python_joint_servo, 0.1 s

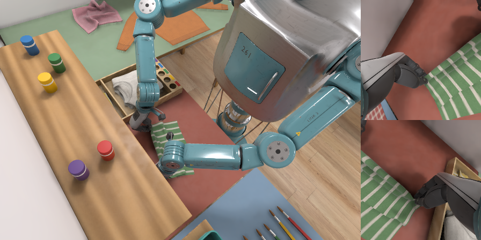R joints 77 26 -108 81 63 -60 82, 473 -139 35, -42 12 -90, 87 -23 -43, 0, tips 13 39 124, 22 50 125, 4 52 126. L joints 62 7 -74 51 51 -68 30, 529 67 34, -42 11 -90, -87 23 43, 0, tips 16 -40 125, 23 -51 126, 5 -49 124. Torso joints 352. Base. Camera 715 248 866, -39 -35 -85, -79 61 11
right.servo_j([1.343, 0.460, -1.892, 1.418, 1.105, -1.042, 1.439])
right.gripper.move(0.000)
right.move_thumb(0.013, 0.039, 0.124)
right.move_index(0.022, 0.050, 0.125)
right.move_middle(0.004, 0.052, 0.126)
left.servo_j([1.078, 0.116, -1.286, 0.884, 0.891, -1.182, 0.516])
left.gripper.move(0.000)
left.move_thumb(0.016, -0.040, 0.125)
left.move_index(0.023, -0.051, 0.126)
left.move_middle(0.005, -0.049, 0.124)
torso.move(0.352)
base.move(0.000, 0.000, 0.000)

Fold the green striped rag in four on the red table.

right.servo_j([1.345, 0.459, -1.890, 1.410, 1.111, -1.041, 1.430])
right.move_thumb(0.016, 0.036, 0.123)
right.move_index(0.021, 0.060, 0.125)
right.move_middle(0.004, 0.063, 0.126)
left.servo_j([1.084, 0.111, -1.283, 0.873, 0.895, -1.183, 0.508])
left.move_thumb(0.016, -0.041, 0.122)
left.move_index(0.022, -0.058, 0.126)
left.move_middle(0.004, -0.059, 0.124)
